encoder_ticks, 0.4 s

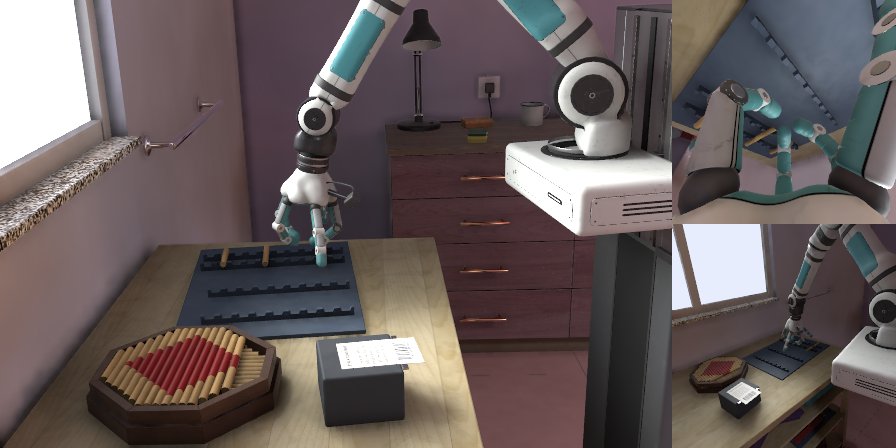R joints 18 31 117 0 22 -10, 546 -155 94, 17 -6 -98, 98 -13 17, 23, tips 0 -19 133, 112 -37 129, 11 16 133, -11 15 133, -112 -36 129. Torso joints 713. Base. Camera 649 1249 588, -11 -94 -31, -99 13 -4
2250,2399,3375,2042,2302,1940,23,0,-19,133,112,-37,129,11,16,133,-11,15,133,-112,-36,129,713,0,0,2048

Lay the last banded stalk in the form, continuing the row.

2396,2418,3354,2124,2313,1712,23,0,-19,133,112,-37,130,12,16,132,-11,16,133,-113,-36,130,713,0,0,2048
